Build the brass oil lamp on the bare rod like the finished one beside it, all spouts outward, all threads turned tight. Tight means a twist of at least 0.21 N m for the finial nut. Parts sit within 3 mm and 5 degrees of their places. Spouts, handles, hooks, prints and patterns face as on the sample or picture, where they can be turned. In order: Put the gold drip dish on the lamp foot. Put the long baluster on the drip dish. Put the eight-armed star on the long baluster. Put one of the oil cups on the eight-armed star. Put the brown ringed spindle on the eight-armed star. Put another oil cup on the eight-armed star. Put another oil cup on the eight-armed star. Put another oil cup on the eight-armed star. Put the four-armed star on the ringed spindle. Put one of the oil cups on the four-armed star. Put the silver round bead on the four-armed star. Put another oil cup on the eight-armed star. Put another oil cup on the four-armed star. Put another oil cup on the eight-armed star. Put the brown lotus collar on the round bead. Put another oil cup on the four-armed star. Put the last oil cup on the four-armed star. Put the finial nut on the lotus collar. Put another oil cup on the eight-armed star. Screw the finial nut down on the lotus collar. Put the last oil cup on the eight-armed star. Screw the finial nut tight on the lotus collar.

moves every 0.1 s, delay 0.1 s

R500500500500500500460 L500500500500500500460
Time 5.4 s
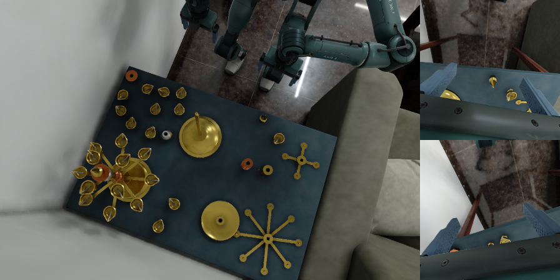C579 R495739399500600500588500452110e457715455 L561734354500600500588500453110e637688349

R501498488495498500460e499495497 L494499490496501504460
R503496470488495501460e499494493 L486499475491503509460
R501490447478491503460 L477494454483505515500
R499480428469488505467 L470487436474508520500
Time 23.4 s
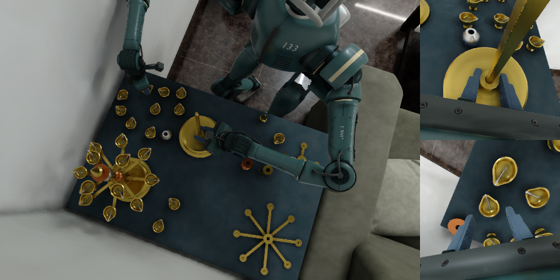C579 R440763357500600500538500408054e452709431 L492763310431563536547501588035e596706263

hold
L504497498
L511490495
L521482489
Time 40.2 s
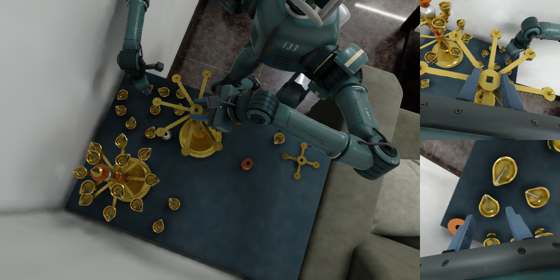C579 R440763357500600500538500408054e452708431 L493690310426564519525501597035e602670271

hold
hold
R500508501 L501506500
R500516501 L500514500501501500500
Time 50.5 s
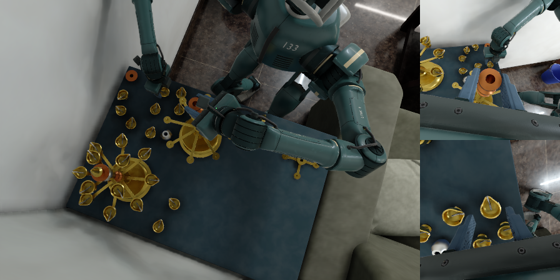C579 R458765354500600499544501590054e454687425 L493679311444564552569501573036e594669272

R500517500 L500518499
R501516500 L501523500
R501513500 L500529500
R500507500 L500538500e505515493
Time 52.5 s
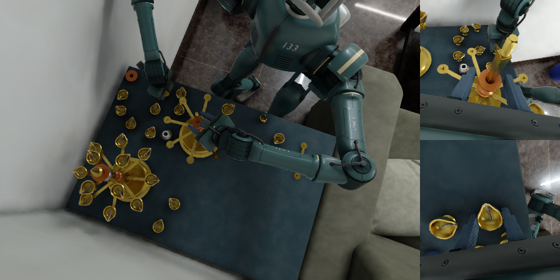C579 R458774354500600499544500590040e453691423 L492721311444564552568501573049e597685265

R500499500500500500490 L501499499
R500491500 L506494494
R500481498500498500500 L512488488
R501468493500494500500e504484499 L517486477499500498500
R503459486500489500500 L518489466497498496500
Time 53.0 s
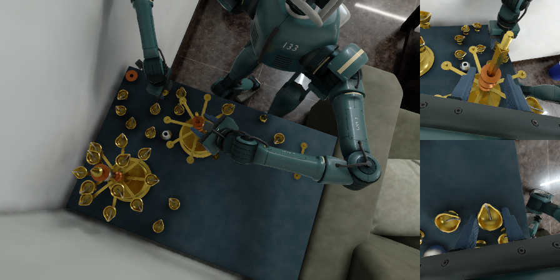C579 R459766353501600499540501592040e454687424 L497717305445565552568500573049e602685265

R504455476500484500500 L512502455495489494500
R505455469500481500500 L503517447494479492500e512491502
R507456464500480500500 L493528445495473491500e500489503
R507459462500481500500 L485533447495471490514e487488504
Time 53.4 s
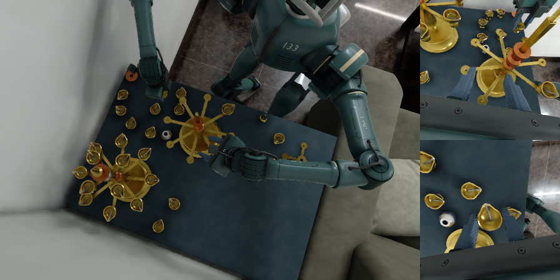C579 R460749343501600499518501598040e456682418 L499721287442573535551500586049e607683265

R507460459500481500500 L477535450496469489500e472487506
R508462457500480500500 L472535453497468489500e460488508
R509467456500480500500 L468534457498468489500e450492511
R509472453500481500500 L466534460499469489500e441498515
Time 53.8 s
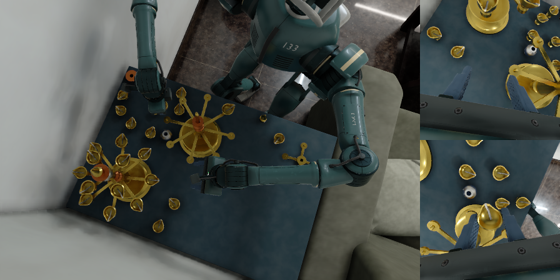C579 R464731324501600500488501599040e462676401 L489736265446584505507499600063e596679268

R509481450499481501500 L465535463501469490500
R510490448499481501500 L466537465502469490500e437528519
R509503455500484500500 L472539472502472491500
R507514465500487500500 L478540480503477493500
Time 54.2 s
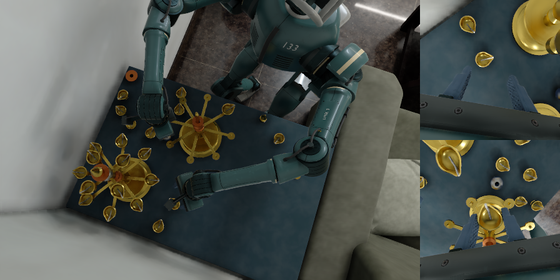C579 R468724303501600499460501592040e473677380 L474751249462591485462499593063e570684275

R502517480499493501500 L486531489502486496500
R500516491499497501500 L492522497501494499500
R499509498 L496511500500498500500
R500504500
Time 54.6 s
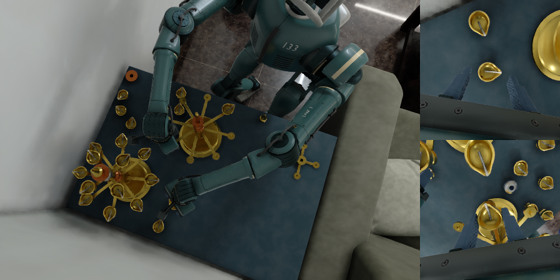C579 R469731295500600499451501587040e481683369 L469763245470594482446499584063e555697282

L500501501
hold
hold
R499503500500500499500 L498507499
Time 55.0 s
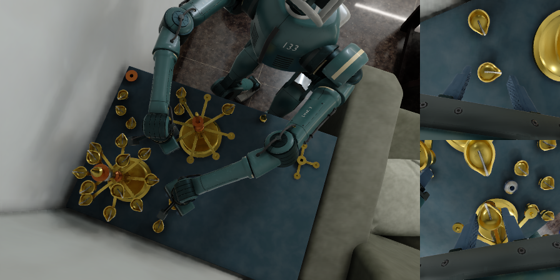C579 R469732295500600499451501587040e480684369 L469764245470594482446499584063e554698282

R499508499 L498515499
R499510499 L498520499500501500500
R500509500 L498518499
R500505500 L498516499
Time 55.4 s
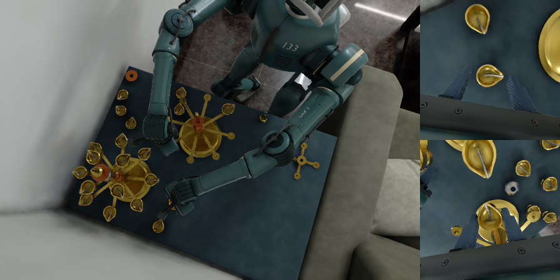C579 R469735295501600499451501587040e480685369 L469770244470594482447499585063e553702283

R500502500 L498513499
L499507499
L500502500
hold
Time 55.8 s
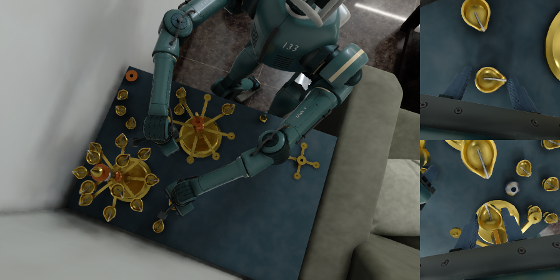C579 R469736295501600499451501587040e480686369 L468774244470594482447499585063e551706285

hold
R500500500499500500514 L500500500500500500460
L500500500500500500460
L500500500500500500460
L500500500500500500460
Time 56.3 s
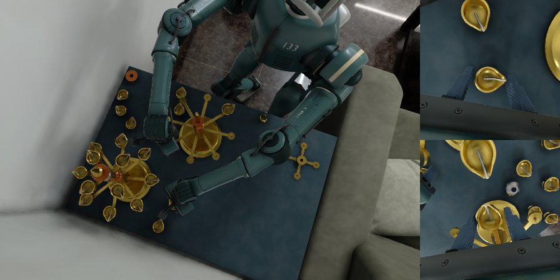C579 R469736295501600498451502587052e479685369 L468774244470594482447499585053e551706285

L500500500500500500490
L500500500500500500490
R500498500 L500498500500500500490
R500490500 L500490500
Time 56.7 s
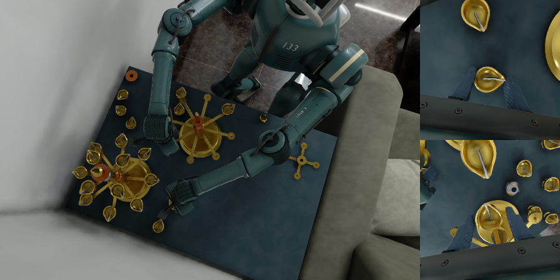C579 R469736295501600498451502587054e479685369 L468774244470594482447499585047e551706285

R499481501500501500500 L502480501500502500500
R493476506501506500500 L511471506500513500500
R485477512501512500500 L521465512500525499500
R477489520500518500500 L530464518501536499500
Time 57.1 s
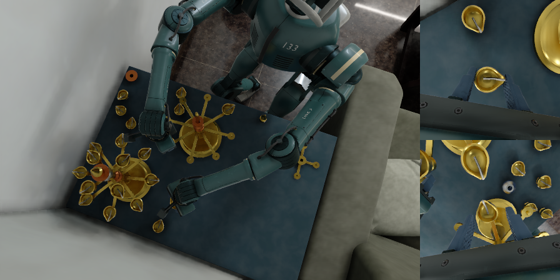C579 R466727297501600499459501591054e480681370 L472763247467594487463500593047e560696278

R471506527500523500500 L537465523501543500500
R470526527500526500500 L540465526501546500500
R474541523500528500500 L540465528501547499500
R477550517500529500500 L537464531501547499500e531488492
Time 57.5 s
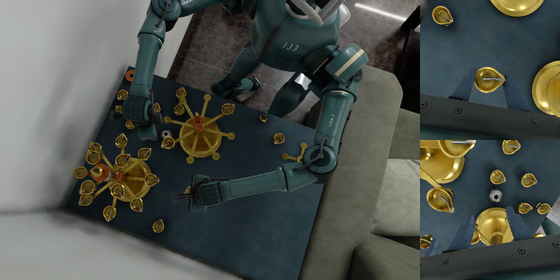C579 R455733307501600498491502600054e471682379 L487749256466594506520500598047e576689270

R480553513500529500509 L534462533501547499500e523489496
R484551509500526500500 L530462536501547499500e514488500
R488545506500522500500 L528463538501547500500
R493532503500514500500 L527468542500547500500
